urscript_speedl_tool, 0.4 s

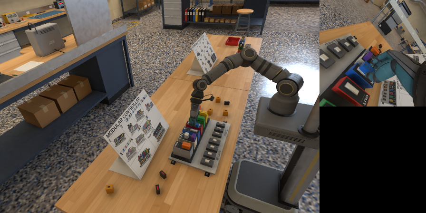R 138 755 839, -1 100 0, -45 -1 -89, 14, tips 14 25 104, 19 52 105, 4 52 105. Base. Camera 889, -4 60 80, 100 7 0

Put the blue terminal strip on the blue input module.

speedl(in_tool([0.001, 0.002, 0.007, 0.00, 0.00, -0.02]), a=5)
rq_move(255)
set_thumb([0.000, 0.000, 0.000])
set_index([0.000, 0.000, 0.000])
set_middle([0.000, 0.000, 0.000])
set_base([0.000, 0.000, 0.000])
